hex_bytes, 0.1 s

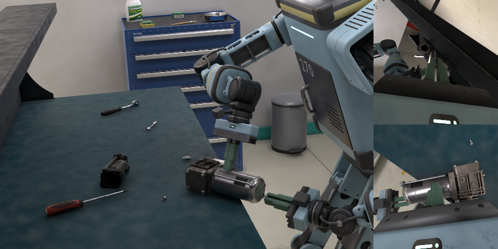R 80 612 1331, -26 90 -35, -82 -2 57, 0. L 189 698 1293, -81 -2 59, -55 36 -75, 7. Base. Camera 697, -2 34 94, 100 5 0

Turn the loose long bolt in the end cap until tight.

800800800800800800FFF8007F480180C7FE6B4FFF800800800
